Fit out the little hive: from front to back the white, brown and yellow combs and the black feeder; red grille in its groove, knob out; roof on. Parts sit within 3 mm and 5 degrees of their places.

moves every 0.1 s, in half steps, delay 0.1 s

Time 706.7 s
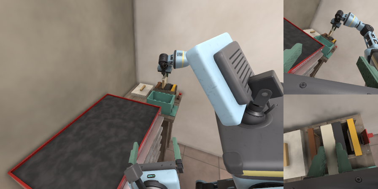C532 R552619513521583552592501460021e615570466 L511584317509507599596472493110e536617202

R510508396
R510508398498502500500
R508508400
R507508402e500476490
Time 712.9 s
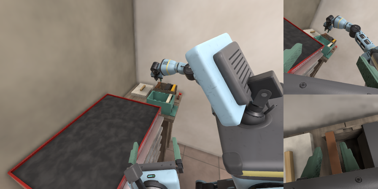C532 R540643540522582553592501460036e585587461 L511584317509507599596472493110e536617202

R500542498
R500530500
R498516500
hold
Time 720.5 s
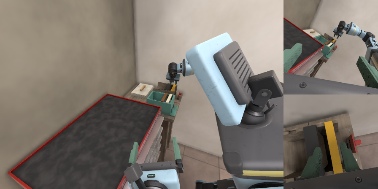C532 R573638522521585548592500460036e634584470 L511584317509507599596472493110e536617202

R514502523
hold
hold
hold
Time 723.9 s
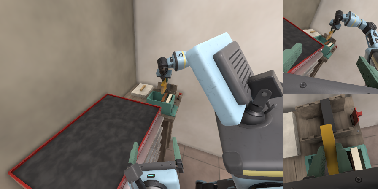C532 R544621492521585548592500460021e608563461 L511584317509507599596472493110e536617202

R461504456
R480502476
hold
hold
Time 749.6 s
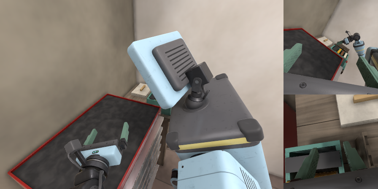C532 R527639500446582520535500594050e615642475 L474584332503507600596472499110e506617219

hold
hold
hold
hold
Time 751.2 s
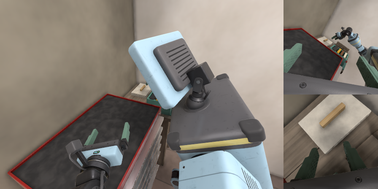C532 R514640526470582548585500552050e602620489 L474584332503507600596472499110e506617219

R477500547500534500500
R478500545500536500500
R480498545500536500500
R481498547500536500500
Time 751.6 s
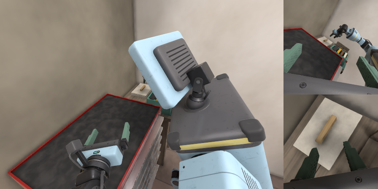C532 R509640536485583554596500527050e593594493 L474584332503507600596472499110e506617219

R480496545500536502500
R476498542500536502500
R476502542500536500500
R479508537502534500500
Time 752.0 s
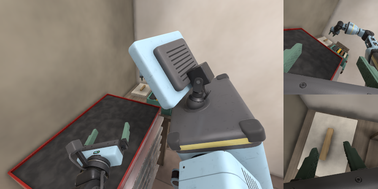C532 R504640546500583556600500499050e575578490 L474584332503507600596472499110e506617219

R482514533502534500500
R485524530500534500500
R488538522500534500500
R493548517500532500500
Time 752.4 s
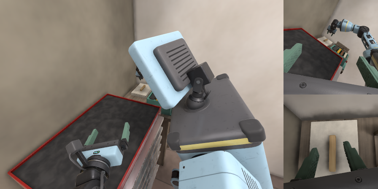C532 R501646553515583554596500473050e557579487 L474584332503507600596472499110e506617219

R498550510500526500500
R500542502500520500500
R502524500
hold
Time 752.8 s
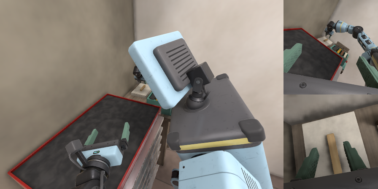C532 R501655554524583551591500458050e548585485 L474584332503508600596472499110e506617219

hold
hold
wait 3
R500498498
hold
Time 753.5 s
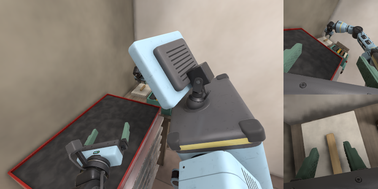C532 R501655554523583551591500459050e549585485 L474584332503507600596472499110e506617219

hold
hold
R498520498500500502488
R499538494500498502486
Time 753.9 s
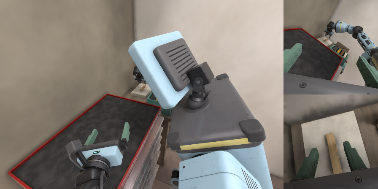C532 R501656553523583551591500459046e549585485 L474584332503507600596472499110e506617219

R499546494498498500500
R499546496
R498540498
R498530500
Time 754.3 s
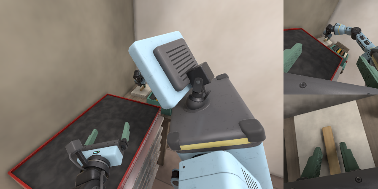C532 R501666553523583550591500459036e547590485 L474584332503507600596472499110e506617219

R500516500
hold
hold
R500500500500500500464
hold
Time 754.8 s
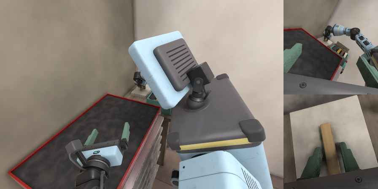C532 R501668552523583550591500459036e546591485 L474584332503507600596472499110e506617219

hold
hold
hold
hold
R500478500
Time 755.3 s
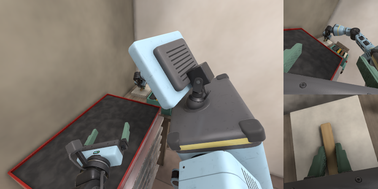C532 R501668553523583550591500460020e546591485 L474584332503507600596472499110e506617219

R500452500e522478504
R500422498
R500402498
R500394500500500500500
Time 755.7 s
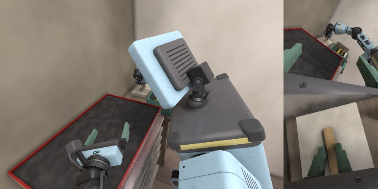C532 R501656552522583551592500460016e550583485 L474584332503507600596472499110e506617219

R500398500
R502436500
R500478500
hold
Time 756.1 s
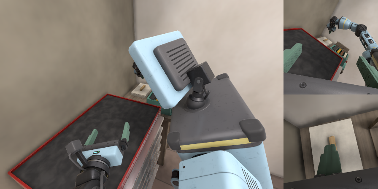C532 R501638552522583551592500460000e553577485 L474584332503507600596472499110e506617219

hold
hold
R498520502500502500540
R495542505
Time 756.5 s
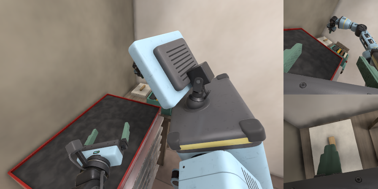C532 R501639552522583551591500460000e552578485 L474584332503507600596472499110e506617219

R495556505
R498562502
R500566500
R500566500
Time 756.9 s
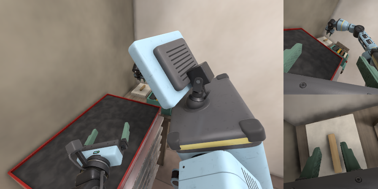C532 R500652553523583550591500459040e548584485 L474584332503507600596472499110e506617219

R500564500
R500558500
R500546500
R500534500500500500497
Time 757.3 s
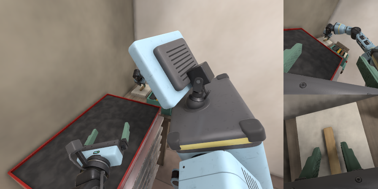C532 R500665553523583550591500459040e545590484 L474584332503507600596472499110e506617219

R500518500
hold
hold
R500500500500500500463
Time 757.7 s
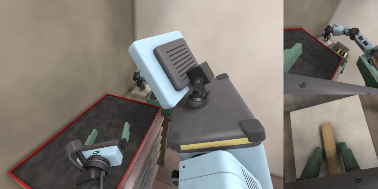C532 R500669553523583550591500459037e544592484 L474584332503507600596472499110e506617219

hold
hold
hold
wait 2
R500478500
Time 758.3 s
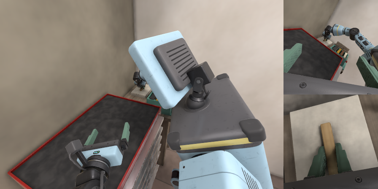C532 R500669553523583550591500458020e544592484 L474584332503507600596472499110e506617219

R500452500
R500420500e524462504
R500400498e524458504
R500392498
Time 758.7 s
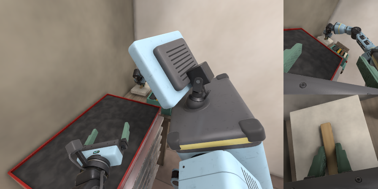C532 R500656553523584550591500459020e549584485 L474584332503507600596472499110e506617219

R500394500
R500414500
R500438500
R500468500
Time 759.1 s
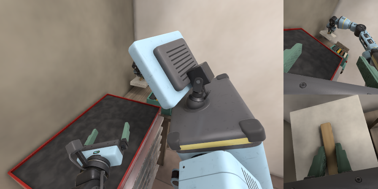C532 R500636553523584550591500459020e551576484 L474584332503507600596472499110e506617219

hold
R500498500
hold
hold
B497504499
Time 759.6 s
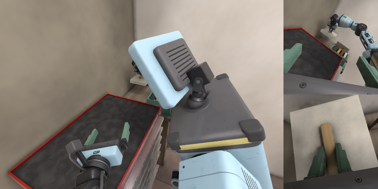C532 R500633553523583550591500459020e551576483 L474584332503507600596472499110e506617219

B491510497
B484516495
B479522494
B474527492
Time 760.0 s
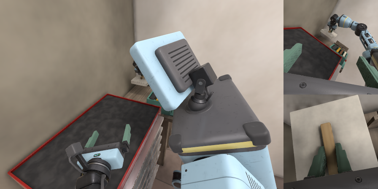C532 R505634548524583550591500458020e557576476 L477584327504508600596471498110e509617212

B471531491
B469533490
B469534490
B469533490
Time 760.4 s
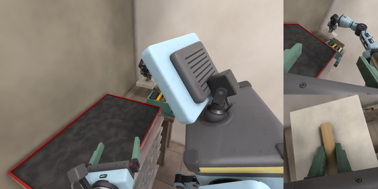C532 R518633535525583549590500456020e567576464 L484584315507507600596472496110e513617201

B472531491
B475527492
B479522494
B484516495
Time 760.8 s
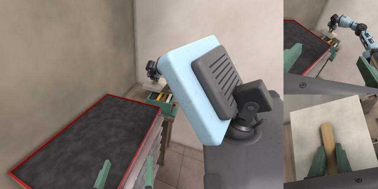C532 R534633519526583549588500453020e581576445 L493584300510507599596472493110e518617184

B491510497
hold
hold
hold
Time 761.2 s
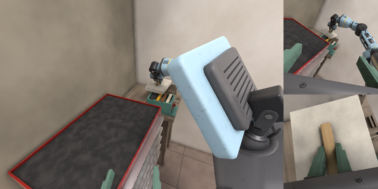C532 R537633515526583549588500452020e583576442 L495584296510507599596472492110e519617181

hold
hold
hold
hold
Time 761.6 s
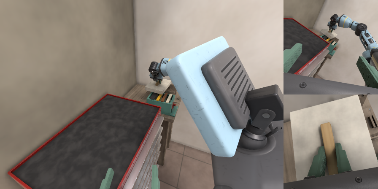C532 R537633515526583548588500452020e583576442 L495584296510507599596472492110e519617181

R500500500500498500500
R502498498500492500500
R505498497500484500500
R507498495500474500500
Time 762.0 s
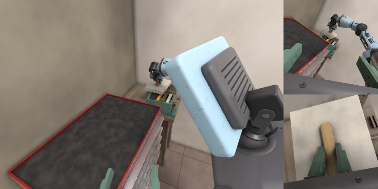C532 R537633515524583550590500456020e586575443 L495584296510507599596472492110e519617181

R507500493500468500500
R507500493500466500500
R508500491498464500500
R508498491498466500500
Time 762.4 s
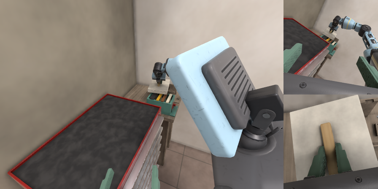C532 R539633514511583554598500480020e599574445 L495584296510507599596472492110e519617181

R508500491500466500500
R508500491500464500500
R508500491500464500500
R506500491500466500500
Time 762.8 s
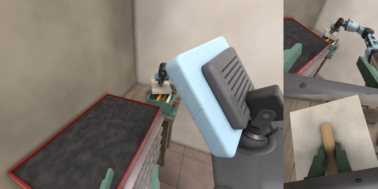C532 R541633512496583555600500507020e612578447 L495584296510507599596472492110e519617181

R506500489500466500500e552542507
R508498489500466500500
R508500489500466500500
R508500489500464500500
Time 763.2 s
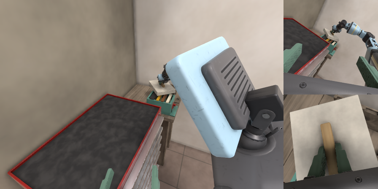C532 R542633509481583552594500534020e623588448 L495584296510507599596472492110e519617181

R508500489500464500500
R506500489500464500500
R506500489500464500500
R508500487500466500500
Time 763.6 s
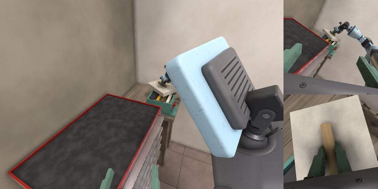C532 R543634507467583545581500559020e629604447 L495584296510507599596472492110e519617181

R508500487500466500500
R508500487500464500500
R508500487500464500500
R508500487500466500500
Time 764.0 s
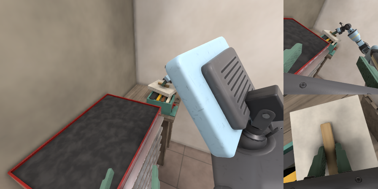C532 R545634504456583535562500578020e630615446 L495584296510507599596472492110e519617181

R508498487500466500500
R508498489500472500500
R505498493500480500500
hold
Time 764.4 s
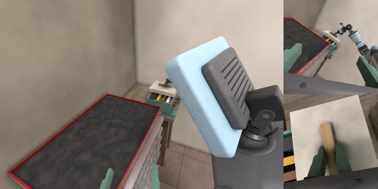C532 R547634502450583524542500591020e631618445 L495584296510507599596472492110e519617181

R500498498
hold
hold
R495500485500498500500
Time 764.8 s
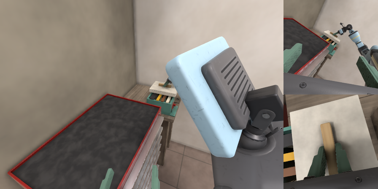C532 R547634502449583522540500591020e631618445 L495584296510507599596472492110e519617181

R486500465
R475498445
R470498432
R468500427500500502500
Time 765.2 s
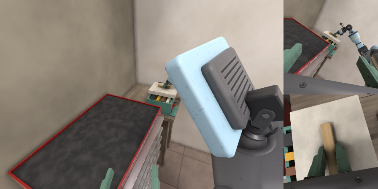C532 R543634493449583522540500592020e631621444 L495584297510507599596472492110e519617181

R471504434
R481516456
R493524482
R496520497
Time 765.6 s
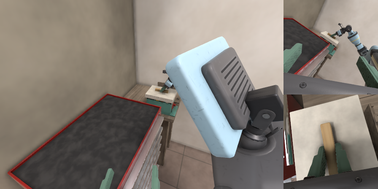C532 R538636481449583522540500592020e632624443 L495584296510507599596472492110e519617181

R496512499
R502504500500498500500
R506502499
R504504499
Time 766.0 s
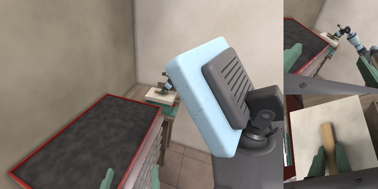C532 R538639481448583522539500592020e632624443 L495584296510507599596472492110e519617181

R498506500
R498510500
R500512500
hold
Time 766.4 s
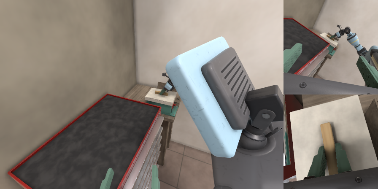C532 R538641481448583522539500592020e632626443 L495584296510507599596472492110e519617181

hold
hold
R500502500500500500514
R500498500
R500482500
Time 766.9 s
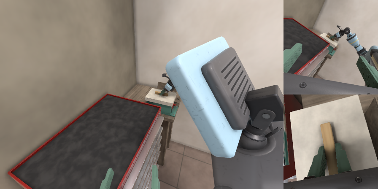C532 R538642481448583522539500592026e632626443 L495584296510507599596472492110e519617181

R502462502
R507446518
R514438533
R520438548
